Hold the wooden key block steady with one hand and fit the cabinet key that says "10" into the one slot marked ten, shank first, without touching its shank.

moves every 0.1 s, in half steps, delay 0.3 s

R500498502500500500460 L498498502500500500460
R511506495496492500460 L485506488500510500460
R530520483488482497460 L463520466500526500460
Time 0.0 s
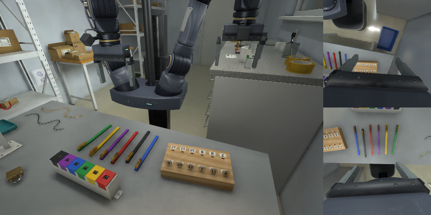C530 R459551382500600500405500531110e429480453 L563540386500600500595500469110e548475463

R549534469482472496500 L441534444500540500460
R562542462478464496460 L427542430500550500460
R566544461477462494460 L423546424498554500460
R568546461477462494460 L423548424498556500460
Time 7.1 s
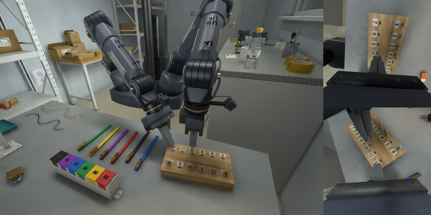C530 R506600354541581459429500429000e438506425 L522591344500600501474501403001e547494408

L502508502
L500510502
L500510502
L498510502
L500510502
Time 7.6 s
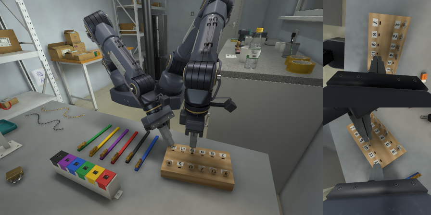C530 R506600354541581459429500429000e438506425 L523593344500600501474501403001e547495408

L500510502
L500508502
L498510502
L498510502
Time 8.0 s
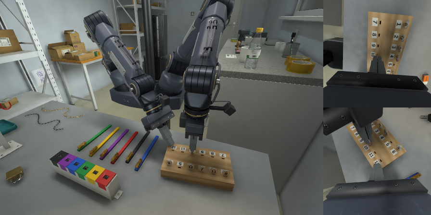C530 R506600354541581459429500429000e438506425 L523595344500600501474501403001e547496407

L500510502
L500510502
L500510502
L498506502
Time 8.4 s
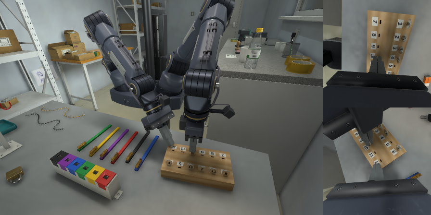C530 R506600354541581459429500429000e438506425 L523598344500600501474501403001e547497406

hold
hold
L500498502
hold
hold
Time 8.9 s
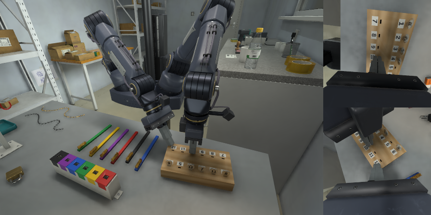C530 R506600354541581459429500429000e438506425 L523599344500600501474501403001e547497405

hold
L498498502500500500513
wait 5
R500506504 L500496502500500500536
R497486508 L500476502
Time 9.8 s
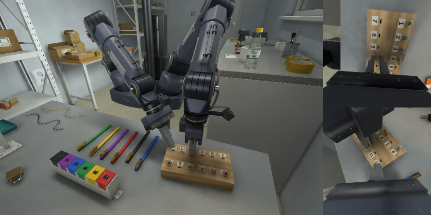C530 R506600354541581459429500429000e438506425 L522599344500600501474501403014e547497405

R493460513500500502522 L500454502498500500500
R483436524 L497436506
R474430538500500500500 L497426512
R467438549 L498416524
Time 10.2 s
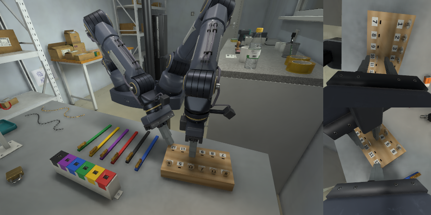C530 R505599355541582460429500429000e438506425 L523596344500600501474501403049e547497406

R464448553 L500410534
R467460549 L500422540
R474472542 L498442536
R483486524 L498468522
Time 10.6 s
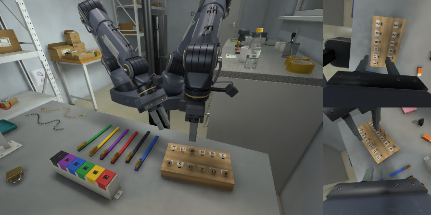C530 R500585363541582459429500429022e432495434 L522580347500600500474500403050e547490413

hold
hold
L500500502
L500498504
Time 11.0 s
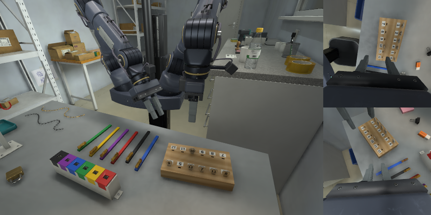C530 R495580370541582459429500429022e427488441 L522570353500600500474500403050e548485423

hold
hold
L500498504
hold
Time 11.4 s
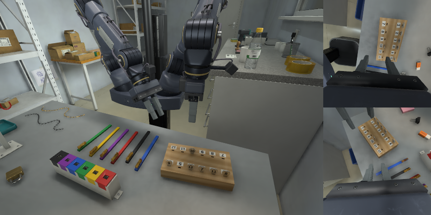C530 R495580369541582459429500429022e427488441 L522570353500600500474500403050e548485423

hold
hold
hold
hold
hold
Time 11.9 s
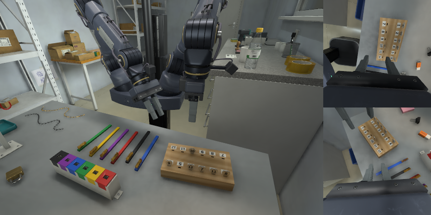C530 R495580369541582459429500429022e427488441 L522570353500600500474500403050e548484423

hold
hold
hold
hold
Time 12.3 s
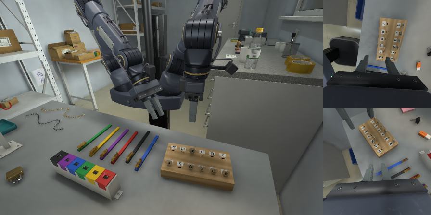C530 R495580369541582459429500429022e427488441 L522570353500600500474500403050e548485423

hold
hold
hold
hold
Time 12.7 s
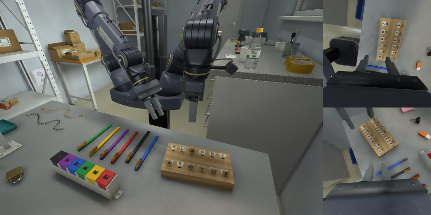C530 R495580369541582459429500429022e427488441 L522570353500600500474500403050e548485423

done
